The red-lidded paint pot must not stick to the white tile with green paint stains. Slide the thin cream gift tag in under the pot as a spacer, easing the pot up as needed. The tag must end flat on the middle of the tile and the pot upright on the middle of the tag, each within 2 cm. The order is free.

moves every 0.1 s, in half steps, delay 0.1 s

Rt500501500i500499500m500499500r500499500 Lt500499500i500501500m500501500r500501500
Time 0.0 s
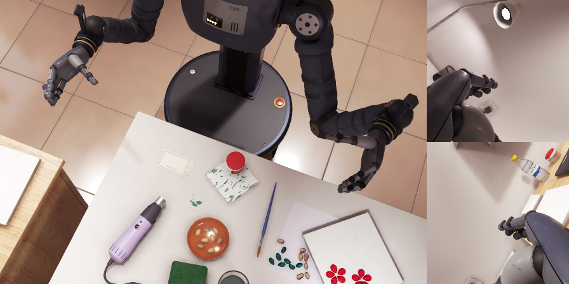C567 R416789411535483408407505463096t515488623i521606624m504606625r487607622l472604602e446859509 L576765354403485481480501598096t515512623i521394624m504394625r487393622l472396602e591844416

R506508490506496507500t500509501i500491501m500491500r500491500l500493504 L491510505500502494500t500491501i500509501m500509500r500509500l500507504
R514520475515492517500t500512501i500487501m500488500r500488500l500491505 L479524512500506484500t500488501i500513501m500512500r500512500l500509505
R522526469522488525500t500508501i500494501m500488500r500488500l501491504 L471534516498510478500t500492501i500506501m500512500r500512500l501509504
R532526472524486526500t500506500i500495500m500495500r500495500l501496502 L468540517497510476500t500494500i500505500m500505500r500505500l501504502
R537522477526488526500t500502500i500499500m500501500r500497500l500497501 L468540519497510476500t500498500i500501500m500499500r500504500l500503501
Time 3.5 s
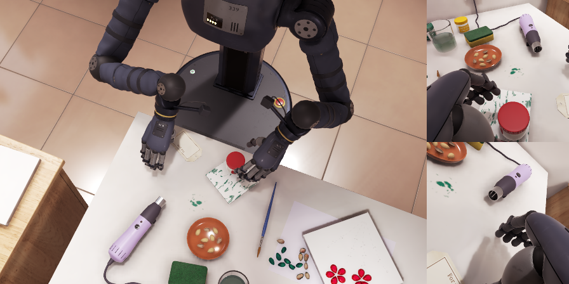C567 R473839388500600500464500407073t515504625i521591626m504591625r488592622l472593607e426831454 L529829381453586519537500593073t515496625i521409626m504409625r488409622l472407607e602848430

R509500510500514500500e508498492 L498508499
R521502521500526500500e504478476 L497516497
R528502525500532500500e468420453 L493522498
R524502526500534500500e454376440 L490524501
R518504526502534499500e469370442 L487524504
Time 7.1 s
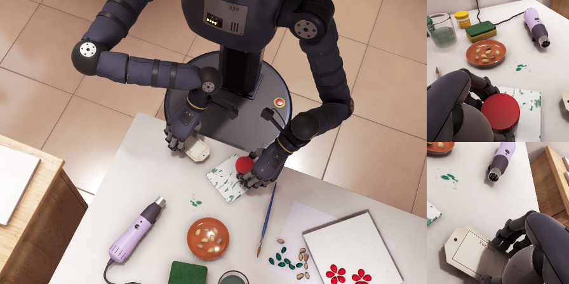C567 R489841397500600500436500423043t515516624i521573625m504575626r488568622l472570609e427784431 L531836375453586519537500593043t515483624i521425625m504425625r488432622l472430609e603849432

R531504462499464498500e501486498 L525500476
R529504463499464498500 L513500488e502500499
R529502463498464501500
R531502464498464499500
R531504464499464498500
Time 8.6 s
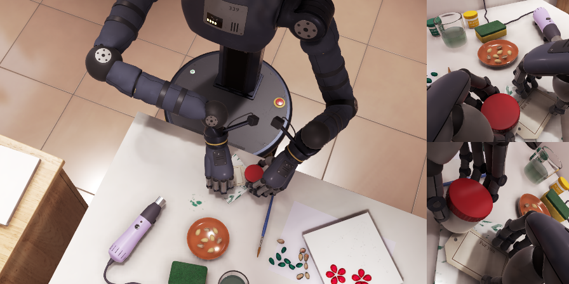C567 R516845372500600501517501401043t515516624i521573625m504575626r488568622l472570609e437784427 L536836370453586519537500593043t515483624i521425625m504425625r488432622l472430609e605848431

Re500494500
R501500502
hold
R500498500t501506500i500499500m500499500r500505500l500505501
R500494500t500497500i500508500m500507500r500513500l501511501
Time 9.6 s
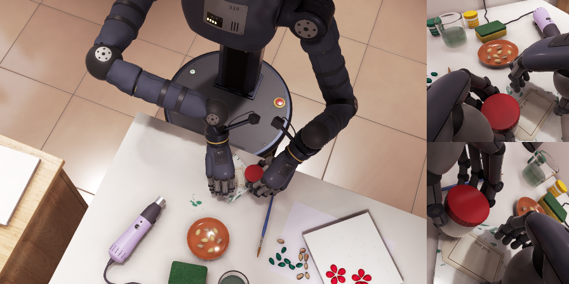C567 R515841372500600500517500401065t515507625i521587625m504587626r488587622l473587610e436781427 L536836370452586519537500593043t515483624i521425625m504425625r488432622l472430609e605847432

R436442510476500490500e422474539 L467502507
R428444516471500487500 L453502509
R425448521470500488500 L447506511
R427452523470500488500 L455510509
R432458523470500488500 L467516507
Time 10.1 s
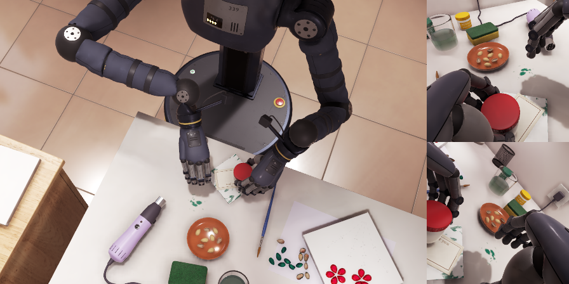C567 R498826374508598479516478404067t515506624i521588625m504587626r488588622l472590609e415777439 L527837372453586519537500593043t515483624i521425625m504425625r488432622l472430609e600849430

R439464521474500489500 L482516503
R450472516479500491500 L492516502
R474486510e472504533
Re492492508
hold
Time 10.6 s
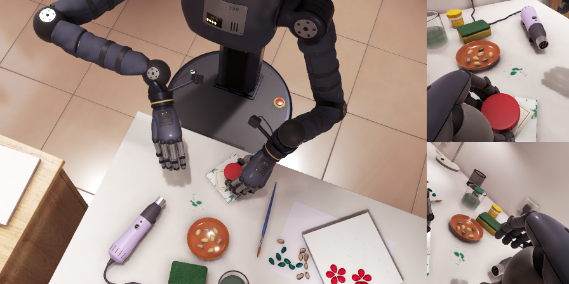C567 R484817378515590459513457411067t515506624i521588625m504587626r488588622l472590609e400781454 L522841373453586519537500593043t515483624i521425625m504425625r488432622l472430609e598851431

R500500500500500500500
hold
R500500500 L500502500t500492499i499506499
Lt500497500i500502500m500501500
Lt500501500i500499500m500499500r500499500l500499500
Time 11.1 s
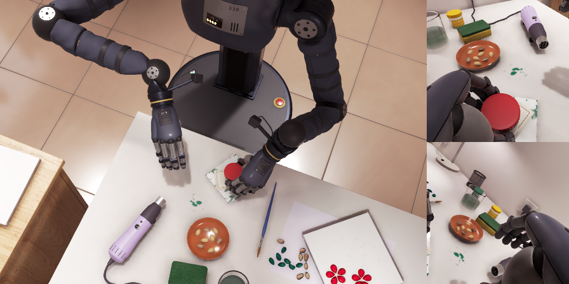C567 R484817378516590459514457411067t515506624i521588625m504587626r488588622l472590609e400780454 L522841373452586519537500593043t515483624i521425625m504425625r488432622l472430609e598851431

Lt500502500i500498500m500497500r500497500l500497500
Lt500503500i500496500m500496500r500496500l500496500
L500500500t500504500i500496500m500496500r500495500l500495500
Lt500509500i500490500m500491500r500483500l500483500
Li500491500m500492500r500486500
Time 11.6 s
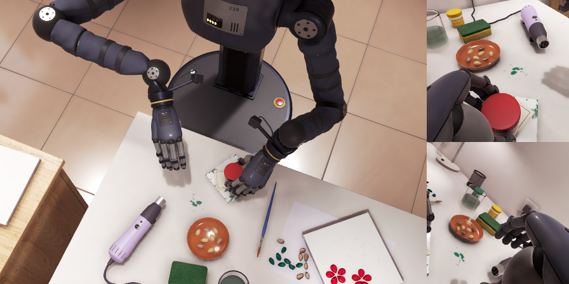C567 R484817378515590459514457411067t515506624i521588625m504587626r488588622l472590609e400780454 L522841373453586519537500593051t516487624i521421626m504420625r488428622l472425609e598851431

Lr500489500l501491499
hold
L502496499
L512480497l500499500
L523458492
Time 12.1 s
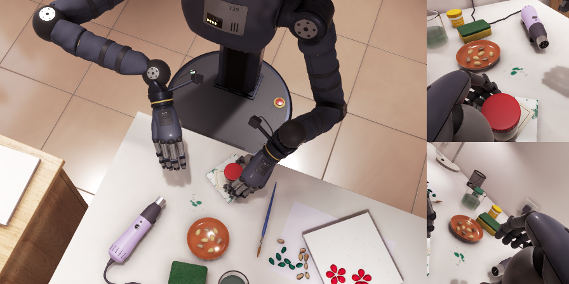C567 R484817378515590459514457411067t515506624i521588625m504587626r488588622l472590609e400780454 L522841373452586519537500593067t515494624i521412626m504413625r488412622l473411609e598851431

L532434487
L532418487
L524412491
L515416496e508452440
L508426498e520446446
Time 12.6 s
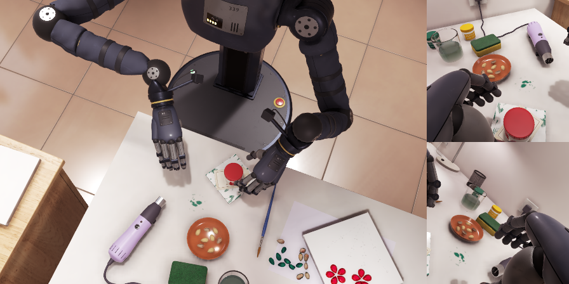C567 R485817378515590459514457411067t515506624i521588625m504587626r488588622l472590609e400780454 L529823370452586519537500593067t515495624i521412626m504413625r488412622l473411609e599843419

L506440498e527448457
L504466499e520468476
hold
hold
hold
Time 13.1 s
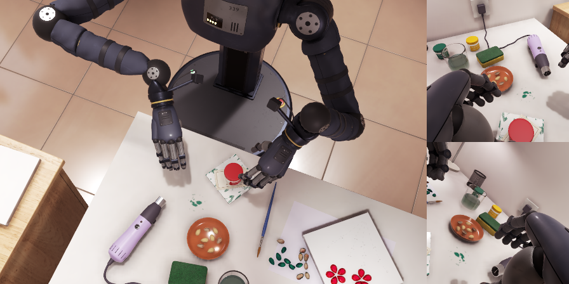C567 R484817378515590459514457411067t515506624i521588625m504587626r488588622l472590609e400780454 L530811370453586519537500593067t515495624i521412626m504413625r488412622l473411609e604833410

hold
hold
hold
hold
hold
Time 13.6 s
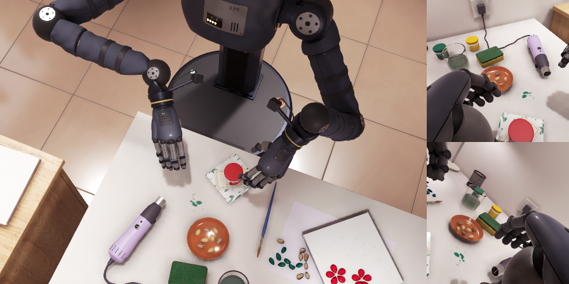C567 R484817378515590459514457411067t515506624i521588625m504587626r488588622l472590609e400780454 L530811370452586519537500593067t515495624i521412626m504413625r488412622l473411609e604834410

hold
hold
hold
hold
hold
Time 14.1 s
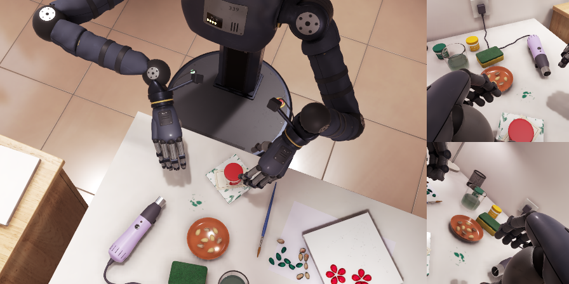C567 R484817378515590459514457411067t515506624i521588625m504587626r488588622l472590609e400780454 L530811370452586519537500593067t515495624i521412626m504413625r488412622l473411609e604834410

done
